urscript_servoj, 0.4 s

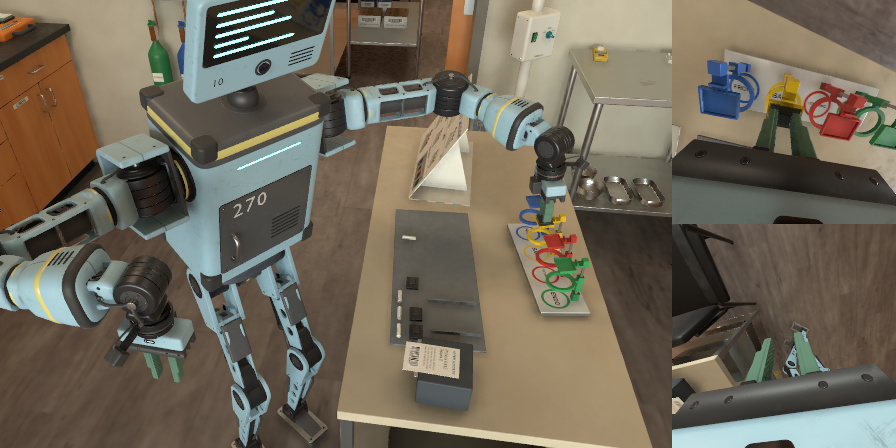R joints 111 84 -92 125 94 -96 -85, 334 -403 205, 0 -2 -100, -80 -59 1, 29. L joints 112 67 -108 70 92 -77 -131, 500 585 146, 9 8 -99, 73 -68 1, 19. Torso joints 499. Base. Camera 991 -586 992, -59 53 -60, 67 74 -1
servoj([1.9402, 1.4609, -1.6030, 2.1802, 1.6469, -1.6774, -1.4855]) # right
rq_move(188) # right
servoj([1.9506, 1.1726, -1.8911, 1.2171, 1.6101, -1.3522, -2.2831]) # left
rq_move(212) # left
set_torso([0.499])
set_base([0.000, 0.000, 0.0000])

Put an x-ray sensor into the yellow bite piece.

rq_move(174) # left
set_base([0.000, 0.000, -0.0004])
